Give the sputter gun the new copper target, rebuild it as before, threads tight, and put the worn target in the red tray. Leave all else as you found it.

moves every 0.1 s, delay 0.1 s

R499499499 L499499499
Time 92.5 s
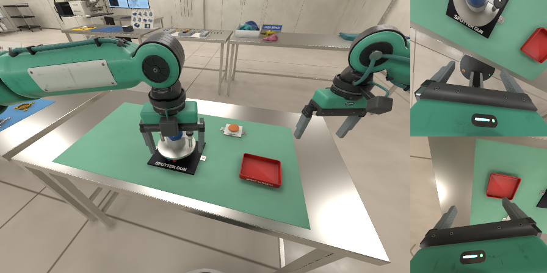C542 R581580335500600501400500498110e652539276 L483583323500600499600500502110e392538320

R496497500500513500500 L498499498
R490493503500534500500 L496500498
R478490507500549499500e485481518 L492500497
R465491512500553499500e476473527 L487499495
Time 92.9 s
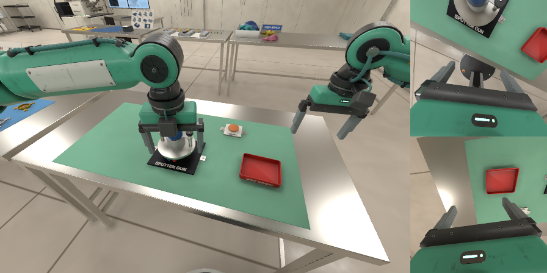C542 R576578337500600500408500539110e648535280 L482583323499600499600501502110e390538319

R456493516500553499500e470471532 L482499494
R453494517500553500500e465471533 L479499492
R453494518500553500500e462472532 L476500491
R453494518500553500500e460473530 L473499490
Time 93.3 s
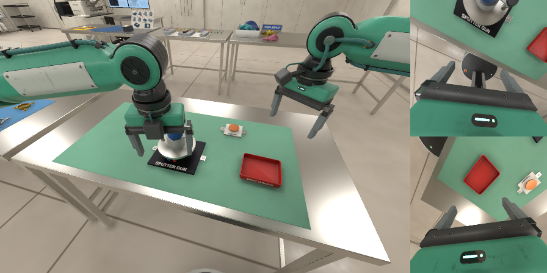C542 R560576343501600500453501588110e639526290 L475583320500600499600500502110e385539316

R453495518501553500500e457474528 L470499489
R453496517501553499500e455475525 L468499488
R453496517501553500500e453477523 L466500487
R453496518501553500500e451479520 L465500487
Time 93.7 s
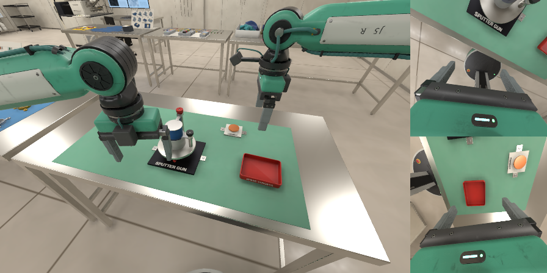C542 R540575352501600499529500596110e621514301 L463583316500600499600500502110e373541308

R453496518500553500500e449480518 L464499487
R453497518500553500500e447482516 L464499486
R453497518501553500500e446484513 L465499486
R454498518501553500500e445487511 L466500487
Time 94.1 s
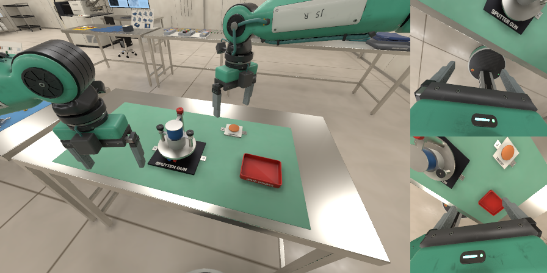C542 R518573361500600499592500539110e594503310 L446583310500600499600500502110e357546291

R454499518501553500500e444490509 L468499489
R454499518500553500500e442493508 L471499489
R454499518500552500500 L474499490
R455500519501552499500 L477499491
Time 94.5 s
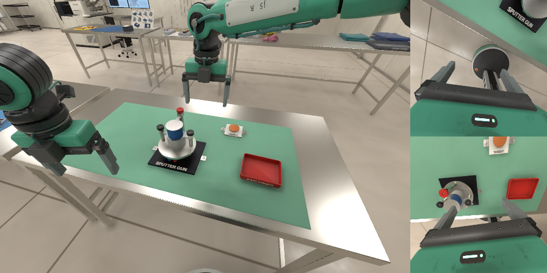C542 R498573370499600499593500463110e571500313 L433583306500600499600500502110e349550276

R456503518501553499500e447512509 L481499492
R457505517501553500500e452519511 L485499493
R468508513500553500500e465521511 L490499495
R483512507500552500500e483518510 L494499497
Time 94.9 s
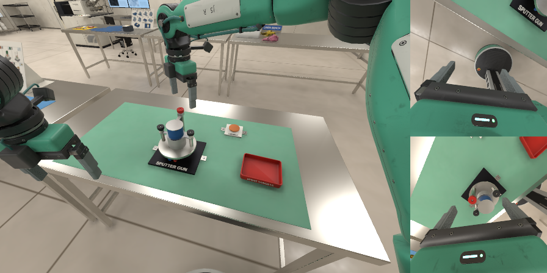C542 R482575377500600500549500413110e554503316 L426583304500600499600500502110e345552269

R495510502501539500500e495511507 L498499498
R501504499501519500500
hold
R501499499
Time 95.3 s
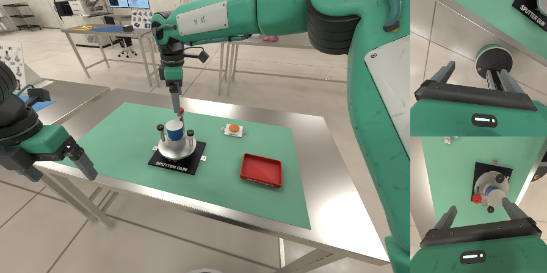C542 R479578378500600500506500400110e550507318 L425583304500600499600500502110e344553266

hold
hold
hold
R503498498 L502498498
hold
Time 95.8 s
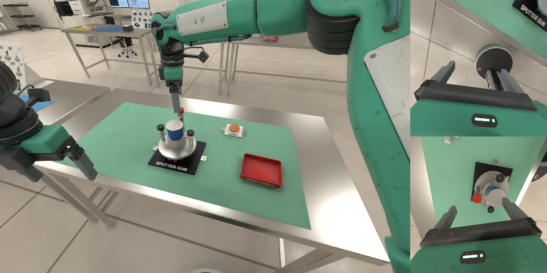C542 R479578378500600500506500400110e550507318 L425583304500600499600500502110e344553266

R502499498
hold
hold
R502501500500511500460
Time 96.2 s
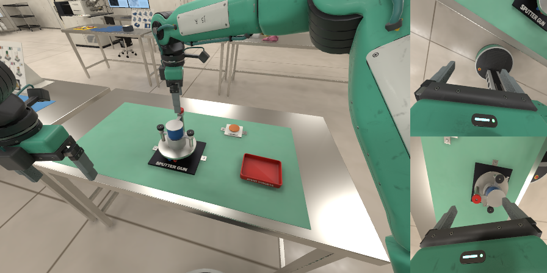C542 R479578378500600500506500400110e550507318 L425583303500600499600500502110e344553266

R502503501500522500460
R501505502500527500460
R501505502500526500460
R501505501500516500474
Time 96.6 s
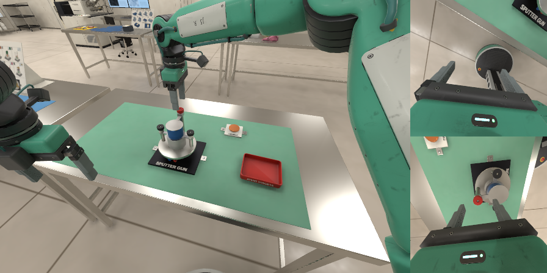C542 R479581379500600500472500404046e548507318 L425583303500600499600500502110e344553266

R501506499
R502512499
R502516499
R501514499
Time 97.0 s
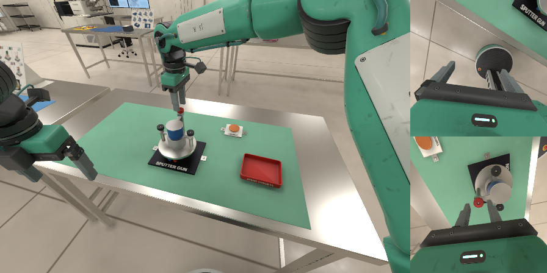C542 R479585379500600500467500406041e548507318 L425583303500600499600500502110e344553267

R501508499500501500460
hold
R501500499501500501500
hold
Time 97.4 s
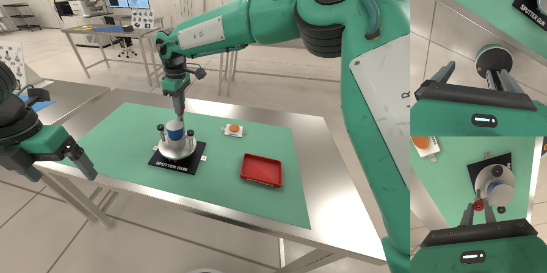C542 R479588379500600500466500406025e548509319 L425583303500600499600500502110e344553267

hold
hold
R501500499500477500500
R501500499500453500500
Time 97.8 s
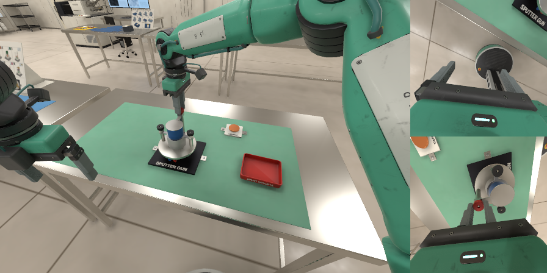C542 R479588379499600500469500405025e548509319 L425583304500600499600500502110e344553267

R501500499500443500500
R501500499500442501500
R501500499500442501500
R501500499500442501500e506514509
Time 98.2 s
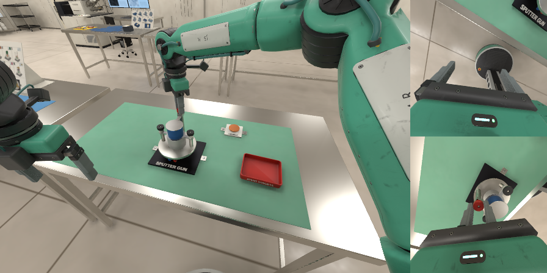C542 R479588379500600500548500412025e552514323 L425583303500600499600500502110e344553266

R501500499500443501500
R501500499500443501500
R501500499500442501500
R501500499500442501500
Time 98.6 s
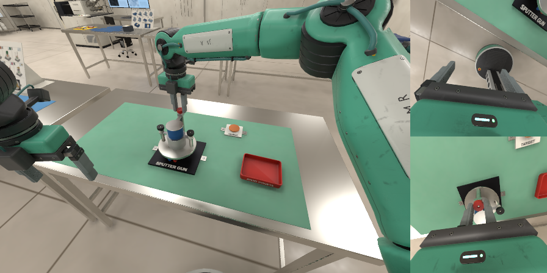C542 R479588379500600499599499487025e556520327 L425583303500600499600500502110e344553266

R501500499500442501500
R501500499500442501500e503513506
R501500499499442501500
R501500499499443501500
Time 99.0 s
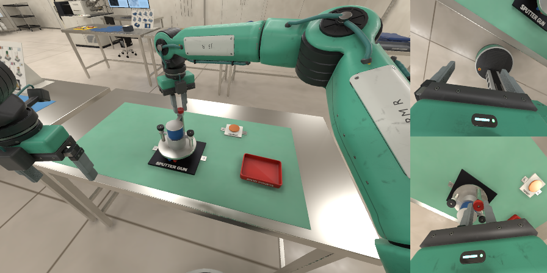C542 R479588379501600500582499557025e558524329 L425583303500600499600500502110e344553266

R501500499499443502500
R501500499499442502500e502511504
R501500499499442501500
R501500499500442501500
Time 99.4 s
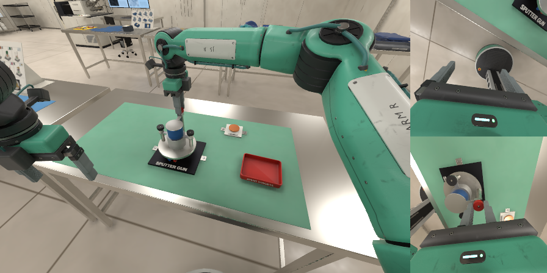C542 R479587379501600500513500599025e559528331 L425583303500600499600500502110e344553266

R501500499499442501500
R501500499499442500500
R501500499500443500500
R501500499500443500500
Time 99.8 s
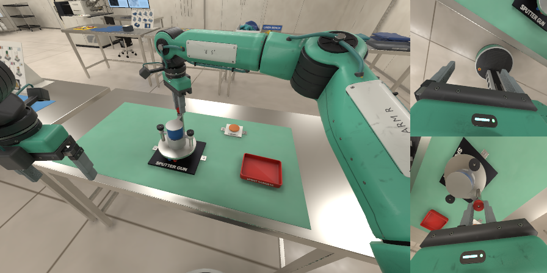C542 R479587379501600500435500576025e560532332 L425583303500600499600500502110e344553266

R501500499500442500500e498508503
R501500499500442501500
R501500499500442501500
R501500499500444501500
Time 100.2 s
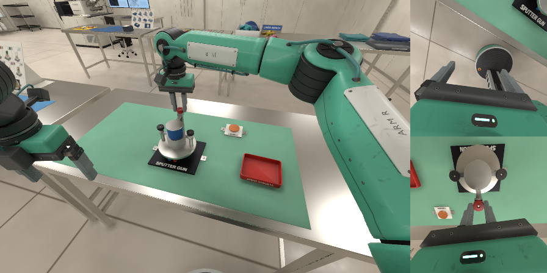C542 R480588379500600501400500503025e561536333 L425583303500600499600500502110e344553266

R501500499500454501500
R501500499500466500510
R501500499500481500507
hold
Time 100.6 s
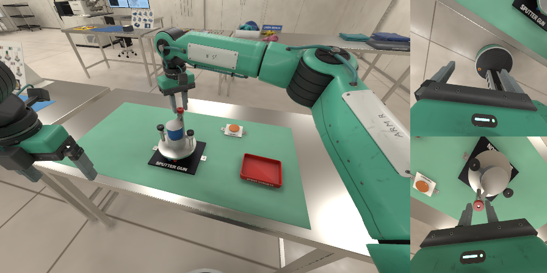C542 R479588379501600501416501446035e561539334 L425583303500600499600500502110e344553266

R501498498500499501500
R501498498500503501500
R501499499500523500500e496496499
R501500499500544500500
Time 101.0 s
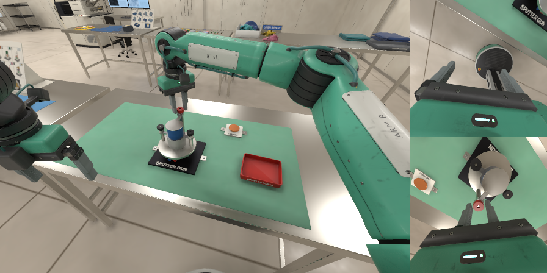C542 R479588379500600501415500448032e562539334 L425583303500600499600500502110e344553266

R501499499500555500500
R501498499500557500500
R502499499500557500500
R501500499500557500500e494492498
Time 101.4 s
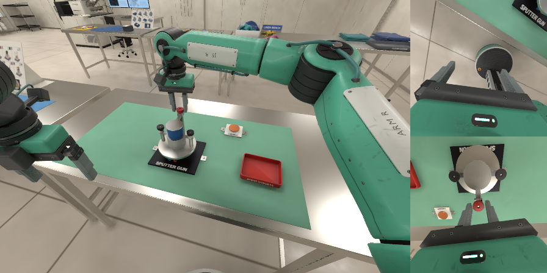C542 R479588379500600501403500524032e561536333 L425583303500600499600500502110e344553266

R501499499500557500500
R501498499500557500500
R502499498500557500500
R501499499500557500500
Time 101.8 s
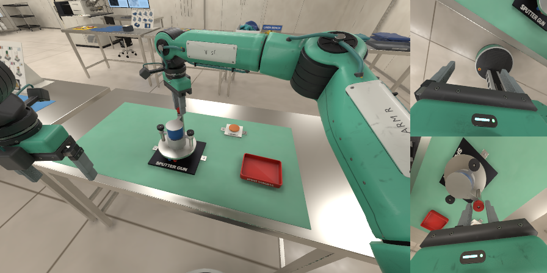C542 R480588379501600500453500588032e560533332 L425583303500600499600500502110e344553266

R501499499500557500500e494491497
R501500498500557499500
R501499498500557499500
R501499499500557500500
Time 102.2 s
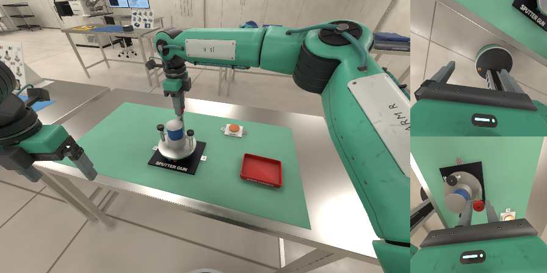C542 R479588379501600499534500594032e559529331 L425583303500600499600500502110e344553266

R501499499500557500500
R501499499500557500500e494489495
R501499499500557499500
R501499499500557499500
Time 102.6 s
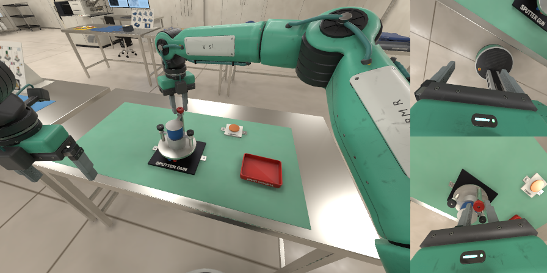C542 R479588379500600499596500528032e557523328 L425583303500600499600500502110e344553266

R501500499500557499500
R501499499501557500500
R501499499501557500500
R502499499500553500500
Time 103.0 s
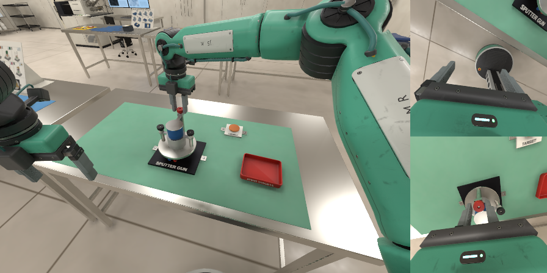C542 R479588379499600500585501448032e556518326 L425583303500600499600500502110e344553266

R502499499500534500500
R501499499500513500500
hold
R501499498500500500468
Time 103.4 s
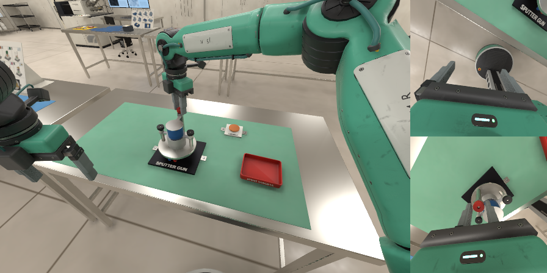C542 R479588379499600500566500424032e555517325 L425583303500600499600500502110e344553266

hold
hold
hold
R501499499500496500500e496501500
R501499499500476500500
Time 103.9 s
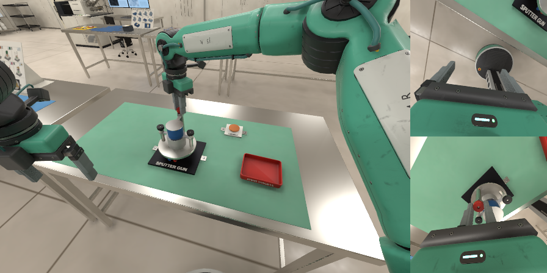C542 R479588379499600500565500424025e555516325 L425583303500600499600500502110e344553266

R501499499500455500500
R501499499500445500500
R501499499500443501500
R501499499500443501500
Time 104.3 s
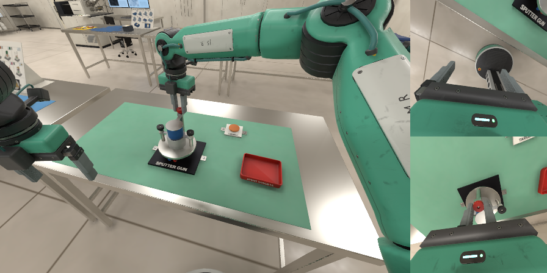C542 R479588379500600500595500469025e556520326 L425583303500600499600500502110e344553266

R501499499500443501500e502512506
R501499499500443501500
R501499499500443501500
R501499499499443501500
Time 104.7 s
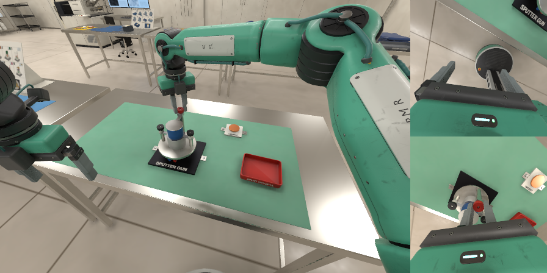C542 R479588379501600500587500550025e558524329 L425583303500600499600500502110e344553266

R501499499499443501500
R501499499500443501500
R501499499500443501500e500510504
R501499499499443501500
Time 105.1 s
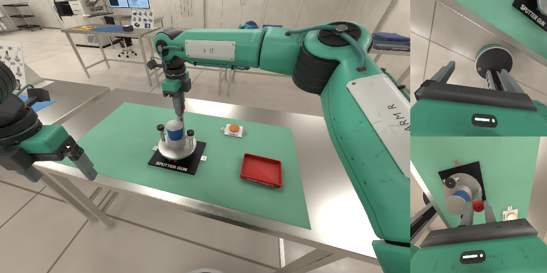C542 R480588379501600500511500599025e560530331 L425583303500600499600500502110e344553266

R501499499499443501500
R501499499499443501500
R501499499499443501500
R501499499500443500500e499507502
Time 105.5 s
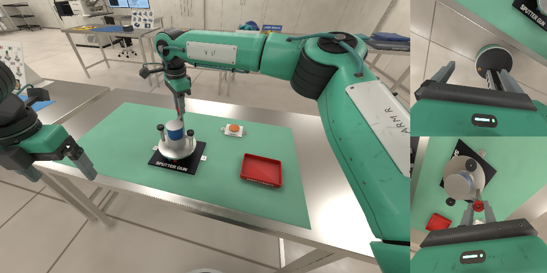C542 R480588379501600501442500581025e561533332 L425583303500600499600500502110e344553266

R501498499500443500500
R501498499500443500500
R501498499500445501500
R501498499500458500500
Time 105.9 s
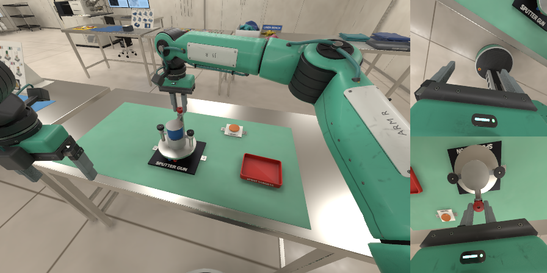C542 R479588379501600501401500512025e561536333 L425583303500600499600500502110e344553266

R501498499500473500510
R501499499500486500508
hold
hold
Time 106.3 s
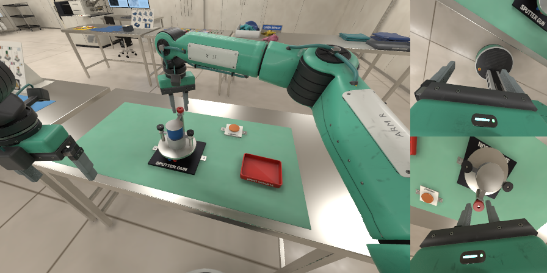C542 R479588379500600501406500467033e562538334 L425583303500600499600500502110e344553266

hold
hold
hold
R501499499500523500500
R501499499500547500500e496493498
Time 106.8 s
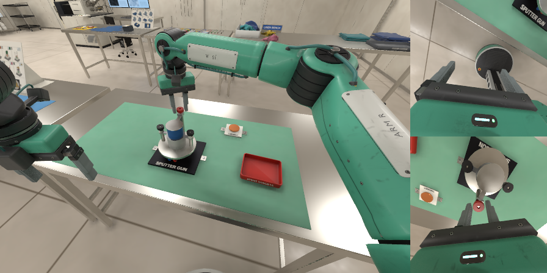C542 R479588379501600501405501470033e561538334 L425583303500600499600500502110e344553266

R501498498500557500500
R501498498500557500500
R501499499500557500500
R501499499500557500500
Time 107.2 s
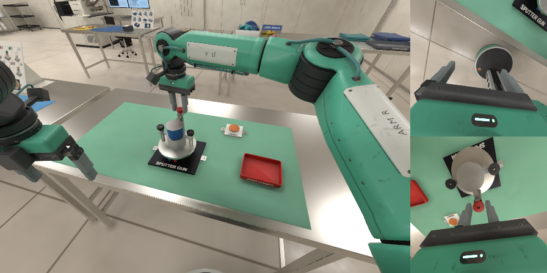C542 R479588379501600500418501558033e561535333 L425583303500600499600500502110e344553266

R501499499500557500500
R501499498500557499500e496491496
R502499499500557499500
R501499499501557500500
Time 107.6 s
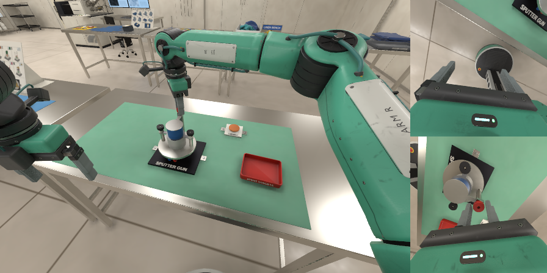C542 R479588379501600499478501598033e560532332 L425583303500600499600500502110e344553266

R501500499501557500500
R501499499500557500500
R501498498500557500500e494488495
R501499498500557499500
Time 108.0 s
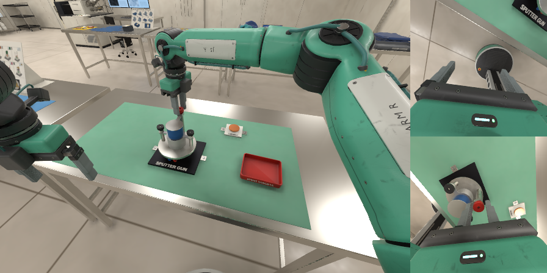C542 R479588379500600499566500575033e559527330 L425583303500600499600500502110e344553266

R501498499500557499500
R501499499500557500500
R502499499500557500500
R502499499500557500500
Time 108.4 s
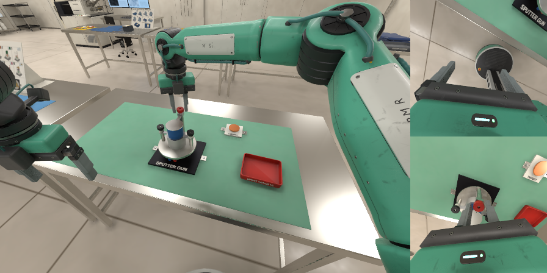C542 R480588379500600499600500502033e557522328 L425583303500600499600500502110e344553266

R501499499500557499500
R500499499500557499500e490488493
R501499499500557499500
R502498499501553500500
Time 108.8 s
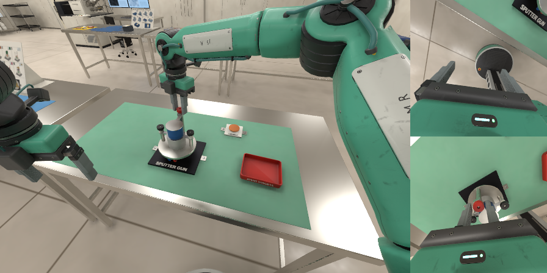C542 R479588379500600499568500427033e554517325 L425583303500600499600500502110e344553266

R501499499500534500500
R501499499
R501500499500502500500
R502499499501500500468
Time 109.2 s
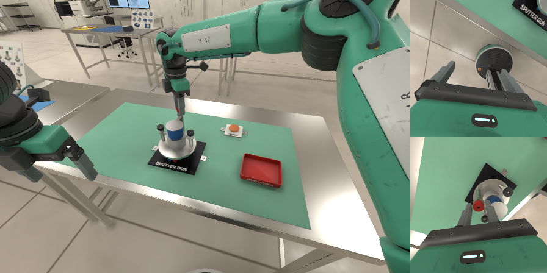C542 R479588379499600499543500410033e553515324 L425583303500600499600500502110e344553266

hold
hold
hold
R501499498500496500500
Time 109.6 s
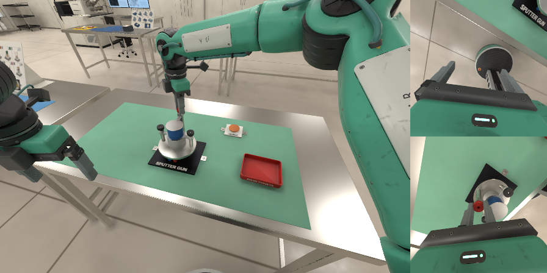C542 R480588379499600500543501410023e554515323 L425583303500600499600500502110e344553266

R501499498500476500500
R501499498500455500500
R501499498500445500500
R501499498499443501500e503514507
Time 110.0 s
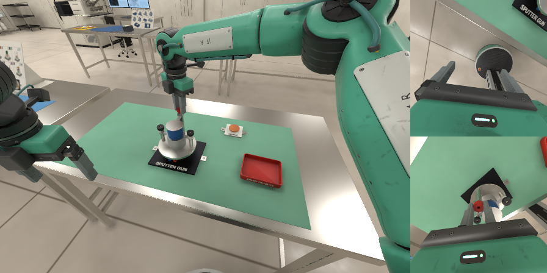C542 R479588379500600500577500436023e555517325 L425583303500600499600500502110e344553266

R501499498499443501500
R501499498500443501500
R501499498500443501500
R501499498500443501500
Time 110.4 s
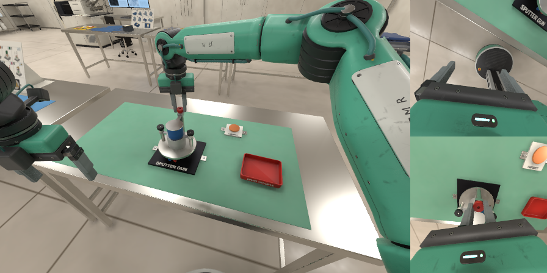C542 R480588379500600499599500514023e557522327 L425583303500600499600500502110e344553266

R501499498500443501500
R501499498499443501500
R501499498499443501500e501511504
R501499498499443501500
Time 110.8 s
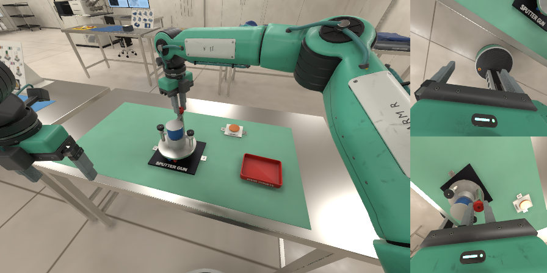C542 R479588379501600500556500583023e559527330 L425583303500600499600500502110e344553266

R501499498499443501500
R501499498499443501500
R501499498499443501500
R501499499499443501500
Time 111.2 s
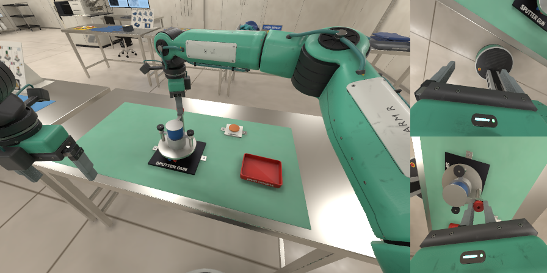C542 R479588379501600501466500594023e560532332 L425583303500600499600500502110e344553266

R501499499499443501500e499509503
R501499499499443500500
R501499499500443500500
R501499499500443500500
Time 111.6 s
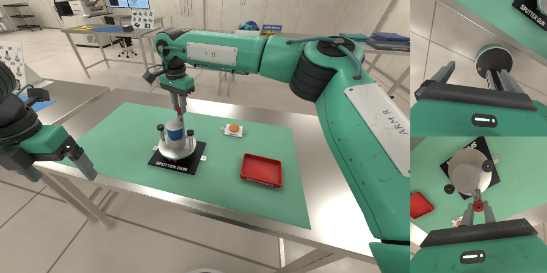C542 R479588379501600501412500547023e561535333 L425583303500600499600500502110e344553266

R501499499500443500500
R501499499500445501500
R501499499500457500500
R501499499500472500510e496502501
